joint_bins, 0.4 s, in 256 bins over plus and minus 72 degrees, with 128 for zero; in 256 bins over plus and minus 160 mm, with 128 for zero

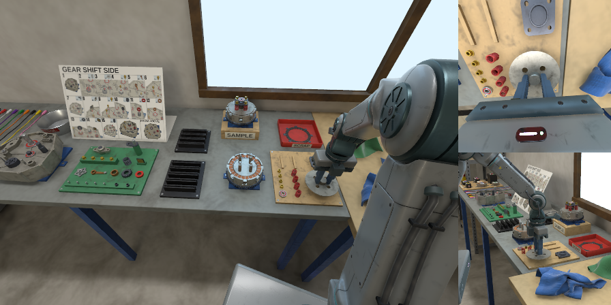R joints -15 20 -13 116 6 45 -19, 495 26 52, 0 -1 -100, 29 -96 1, 25. Torso joints 425. Base. Head 21 46. Camera -1 178 617, 65 24 -72, 35 -94 0

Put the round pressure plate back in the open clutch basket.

122 117 129 120 123 147 139 1 128 128 128 128 128 128
